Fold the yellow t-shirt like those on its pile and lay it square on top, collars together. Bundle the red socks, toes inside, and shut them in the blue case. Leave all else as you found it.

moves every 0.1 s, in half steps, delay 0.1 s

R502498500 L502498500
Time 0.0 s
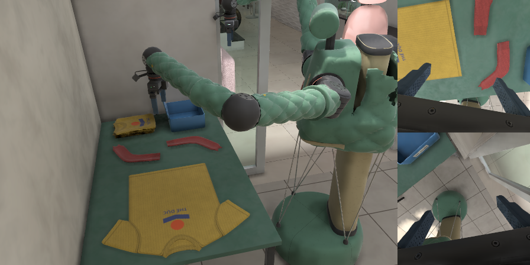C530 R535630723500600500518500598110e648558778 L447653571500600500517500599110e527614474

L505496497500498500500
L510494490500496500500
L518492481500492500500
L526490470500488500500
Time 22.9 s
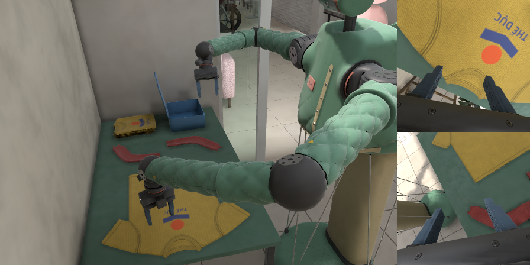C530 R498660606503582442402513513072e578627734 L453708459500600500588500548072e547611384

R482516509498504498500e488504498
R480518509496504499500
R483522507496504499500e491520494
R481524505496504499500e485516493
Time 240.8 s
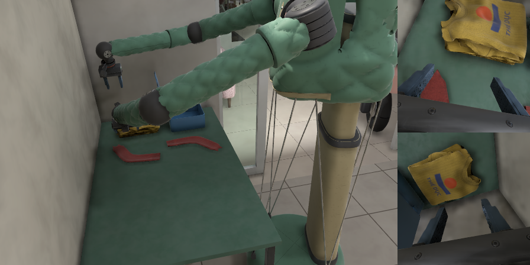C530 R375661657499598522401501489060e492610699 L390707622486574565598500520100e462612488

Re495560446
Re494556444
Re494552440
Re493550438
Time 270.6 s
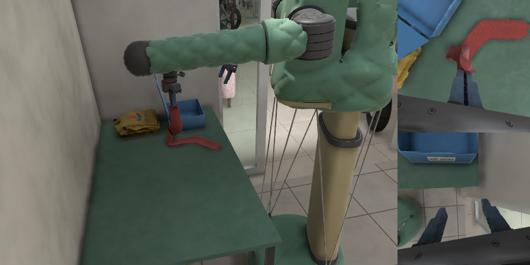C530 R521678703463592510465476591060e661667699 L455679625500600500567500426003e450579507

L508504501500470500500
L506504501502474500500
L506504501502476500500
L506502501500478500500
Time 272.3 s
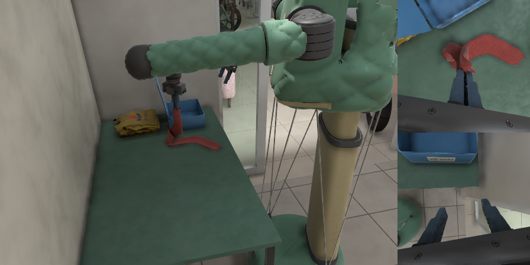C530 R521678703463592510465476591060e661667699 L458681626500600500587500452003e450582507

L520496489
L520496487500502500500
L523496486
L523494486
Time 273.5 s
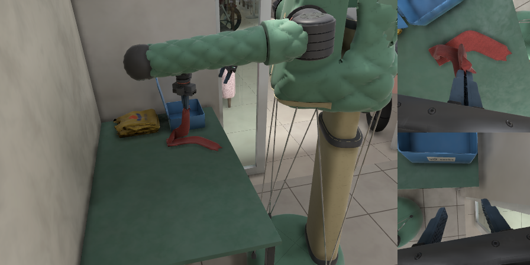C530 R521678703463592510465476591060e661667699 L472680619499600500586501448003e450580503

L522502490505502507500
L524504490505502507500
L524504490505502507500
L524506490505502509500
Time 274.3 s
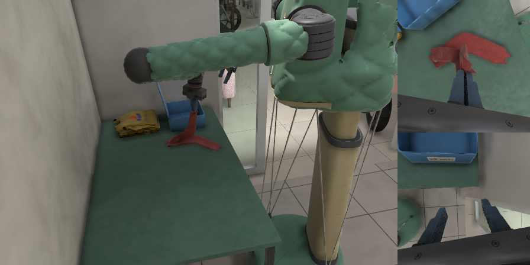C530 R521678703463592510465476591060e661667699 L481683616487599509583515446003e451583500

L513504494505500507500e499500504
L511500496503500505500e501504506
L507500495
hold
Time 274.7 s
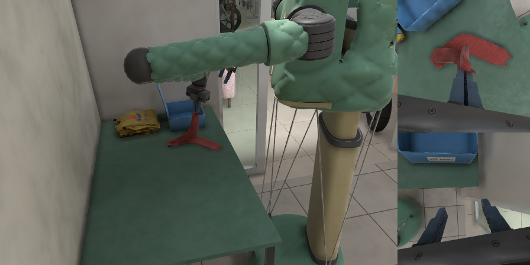C530 R521678703463592511465476591060e661667699 L483684616484598511582519446003e451583501

hold
L500498498502500502500
hold
hold
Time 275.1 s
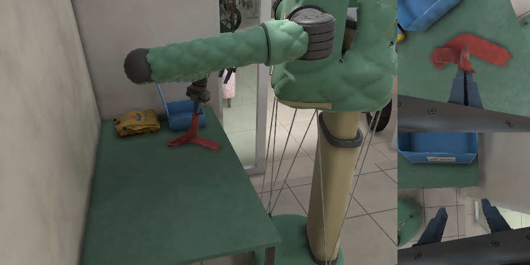C530 R521678703463592511465476591060e661667699 L483684615483598511582520446003e451583501

L502496498500500500500
L500494498
L498492500
L493488503
L489484504
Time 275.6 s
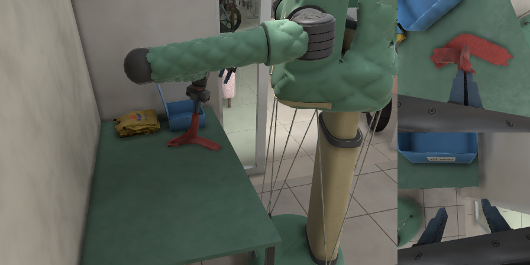C530 R521678703463592511465476591060e661667699 L483683616483598511582520446003e451582501

L484480507
L482478509
L482476511500502500500
L484478511
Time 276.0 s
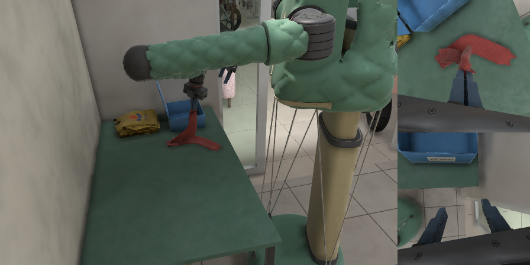C530 R521678703463592511465476591060e661667699 L478679618484598511581520445003e450579501

L485482514
L490488512
L494492513
L498494514500498500500
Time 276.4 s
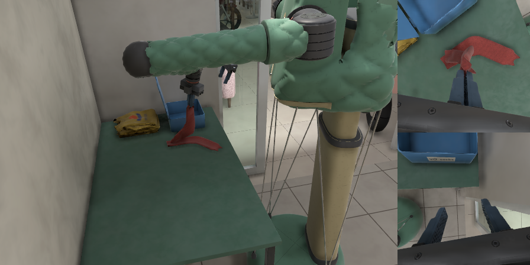C530 R521678703463592511465476591060e661667699 L475677621484598511581519445003e450578503

L499498516498494500500
L499500518498492500500
L499500516498492498500
L500500514498492498500
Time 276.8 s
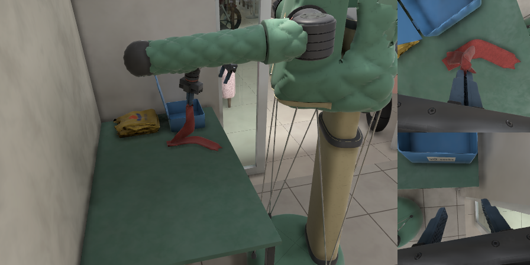C530 R521678703463592511465476591060e661667699 L475677625484598509584518448003e450579508

L498502512498494500500
L499502508498494500500
L502504502e501500518
L504506499500498502500e500500512
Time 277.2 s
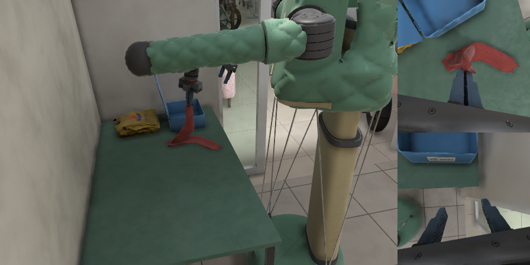C530 R521678703463592511465476591060e661667699 L474678628485599506586516452003e450579511

L509510495501500504500
L513514494501500504500
L513516494501500504500
L515520495503500505500
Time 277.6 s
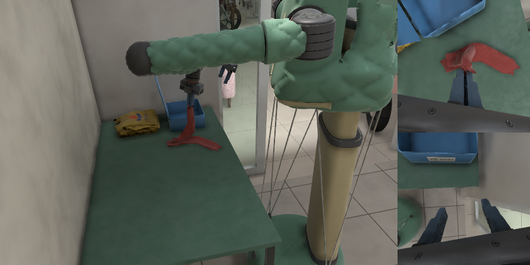C530 R521678703463592511465476591060e661667699 L476681628483598506586518452003e450581512

L517522493503500505500
L517522493503500505500
L517520493503500505500
L515516495503500505500
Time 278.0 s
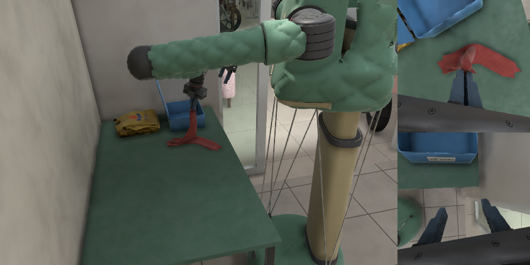C530 R521678703463592511465476591060e661667699 L479687627480598509585522452003e451585512

L511512494
L509510495502500502500
L507504497
hold
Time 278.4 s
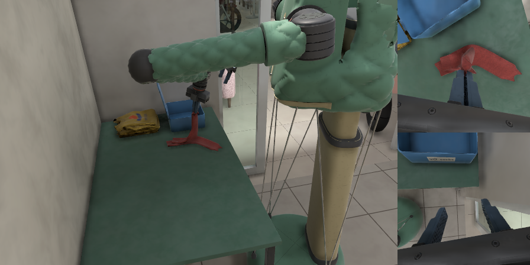C530 R521678703463592511465476591060e661667699 L481690626477597510585525453003e451587512

hold
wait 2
L503500494
L505500493
L510502492502502502500
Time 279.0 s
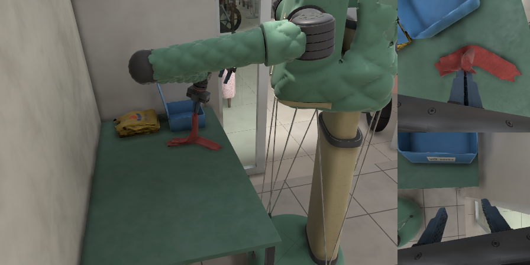C530 R521678703463592511465476591060e661667699 L481690626478597510585524453003e451588512

L512504490
L512508488502502502500
L515508484
L517510483502504502500
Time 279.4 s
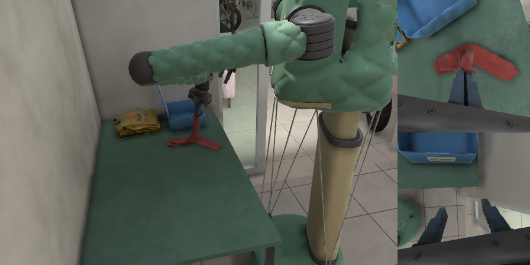C530 R521678703463592511465476591060e661667699 L484692623476597511584526452003e451589511

L517512483e500506498
L517514483502502500500
L517512483500502500500
L520514481500504500500
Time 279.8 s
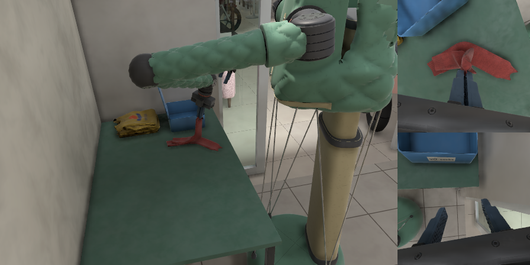C530 R521678703463592510465476591060e661667699 L487695620476596512582527450003e451591509

L520516481
L520520481500502500500
L522524479500504500500
L524526480500504500500
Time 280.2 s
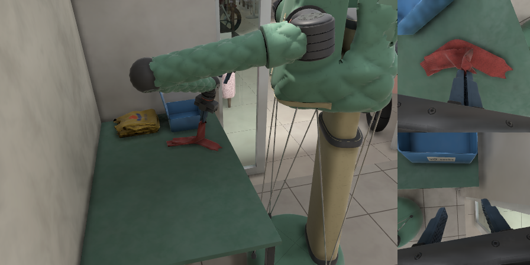C530 R521678703463592511465476591060e661667699 L491700616477596513581526448003e452595507

L524528480500504498500
L524528480
L522526481500502498500
L519526483e502512500
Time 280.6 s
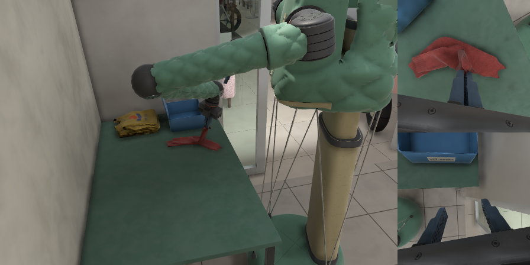C530 R521678703463592510465476591060e661667699 L496706612478597513580525446003e453600505

L517528485500502498500e504514503
L514526488498502498500e504518501
L512524490497502495500
L510524492495502493500
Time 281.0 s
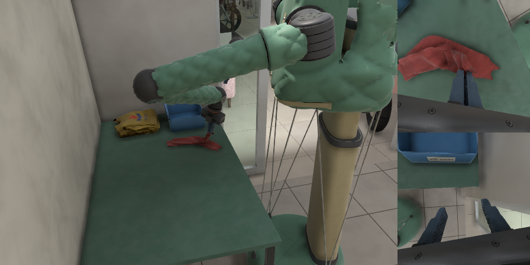C530 R521678703463592511465476591060e661667699 L499713610481597512580522444003e454603505

L510528492494500491500
L510528492494500489500
L512528492492502488500
L509526494492502488500
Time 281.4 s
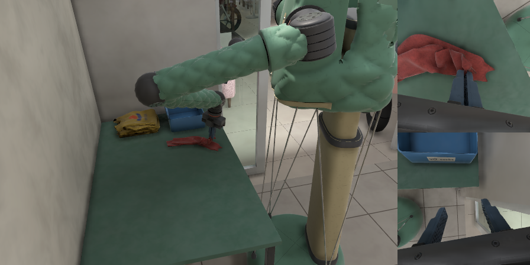C530 R521678703463592511465476591060e661667699 L501719608488599508581514443003e455606507

L509522494492500488500
L507518493492500488500
L507516495494500491500e500504510
L503512496495500493500e500502512
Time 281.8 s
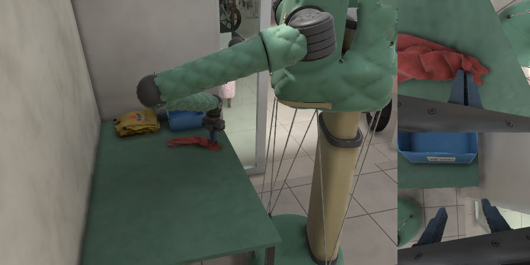C530 R521678703463592511465476591060e661667699 L503725607497600501581503442003e455608509

L503506496497500495500
hold
hold
hold
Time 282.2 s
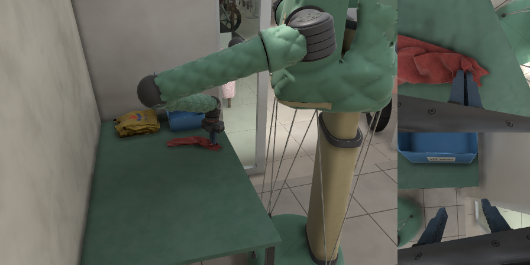C530 R521678703463592511465476591060e661667699 L503726607500600500581500442003e455608509

L505498497500502500500
L507500493
L510500492500504500500
L512502490500506498500
L512502488
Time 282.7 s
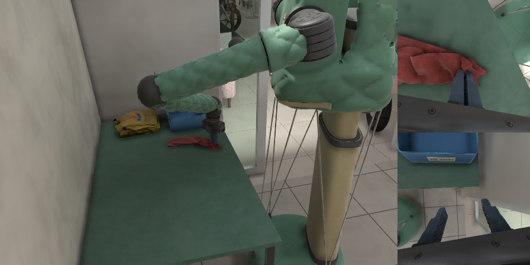C530 R521678703463592511465476591060e661667699 L504726606500600500580500440003e455609509

L512502488500504500500
L510502490500504500500
L507502493500504500510
L503500496500502500506
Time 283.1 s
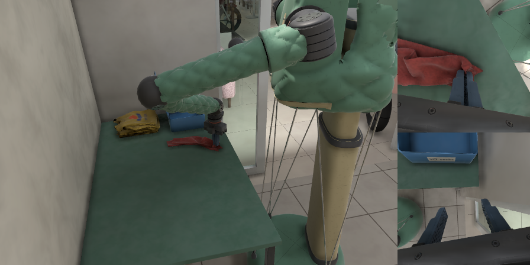C530 R521678703463592511465476591060e661667699 L506728604500600500578500438003e455609508

L500500498500500500506
L500500500
L500500502502500500516
L498500502502500502500
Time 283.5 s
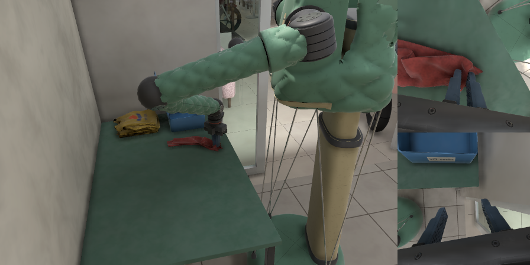C530 R521678703463592510465476591060e661667699 L506728604500600500578500437023e455610508

L496500501502500502507
L495498503502500502500
L497498504502500502508
L500498502
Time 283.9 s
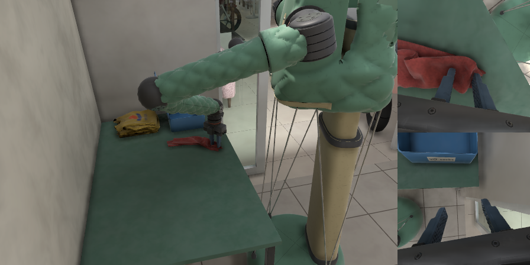C530 R521678703463592511465476591060e661667699 L505728605499600501578502437038e456610508

L500498500502500500500
hold
L500498498
hold
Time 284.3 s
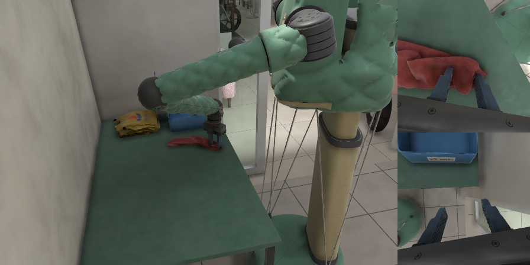C530 R521678703463592511465476591060e661667699 L504729606498600502578502437039e456610508

hold
L502498498
L502500498
L502502498
L500504498
L500504498
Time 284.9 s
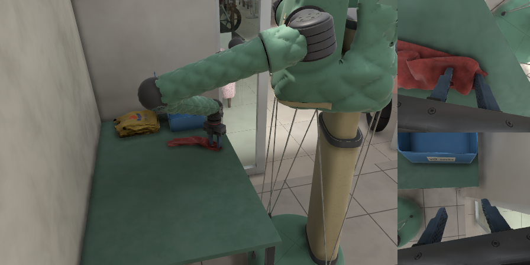C530 R521678703463592511465476591060e661667699 L504729606498600502578502437039e456611508

L502504498
L502504498
L500504498
hold
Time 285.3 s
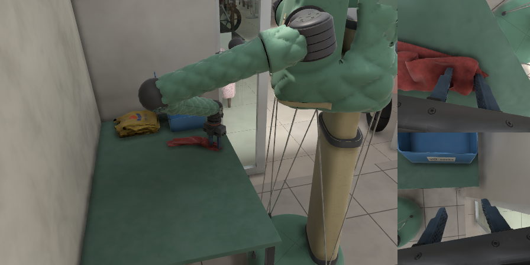C530 R521678703463592511465476591060e661667699 L504730606498600502578503437039e456611508

hold
L500504498500500500495
hold
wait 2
L500504498500500502496
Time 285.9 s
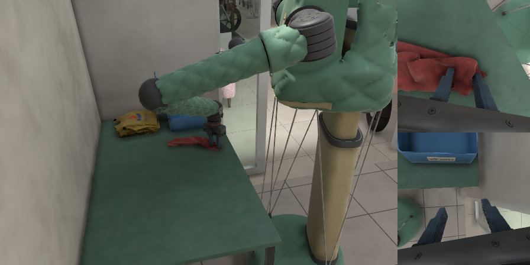C530 R521678703463592510465476591060e661667699 L504730606499600502578502437034e456611508

L500504500
L500504500500500500495
L498504502
L498502502500500500496
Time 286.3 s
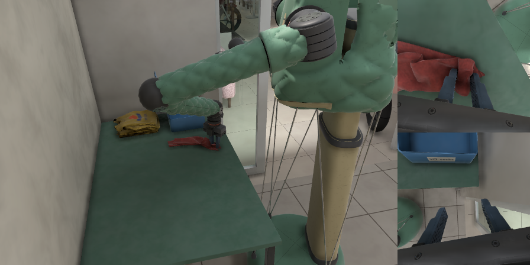C530 R521678703463592511465476591060e661667699 L504730606498600502578503437025e456611509

L496504501
L498504500500500500496
L498502500
L498504500500500500495
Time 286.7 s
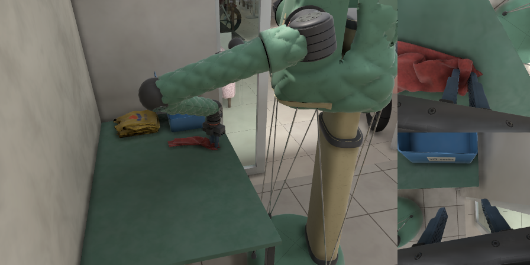C530 R521678703463592511465476591060e661667699 L503730607498600502578502437017e456611509

L498504502
L498504502500500502494
L498504500500500502494
L500504500500500500500
